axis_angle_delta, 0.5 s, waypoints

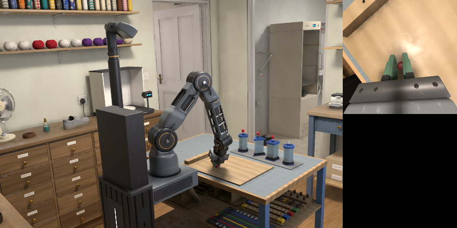R 418 -9 32, 26 51 -82, 89 -45 1, 15. Base. Camera -852 -1131 695, 64 74 -22, 75 -66 -6

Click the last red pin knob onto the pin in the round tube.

position: 1.6 -1.5 3.6; rotation: 0.00 0.01 -1.00 4.3; gripper: 0.0
base: 0.0 0.0 0.0
